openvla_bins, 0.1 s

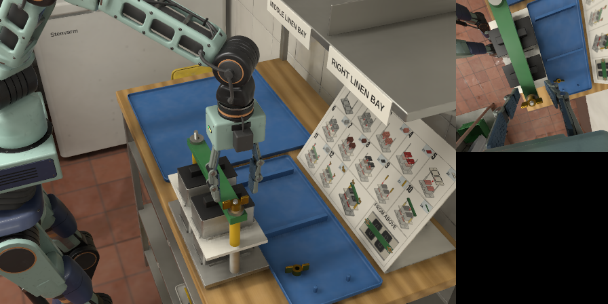R 13 67 1080, 0 77 64, 95 -20 25, 65. Base. Camera 970, 0 -77 -64

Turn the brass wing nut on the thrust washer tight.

128 130 125 128 127 127 120 128 128 128
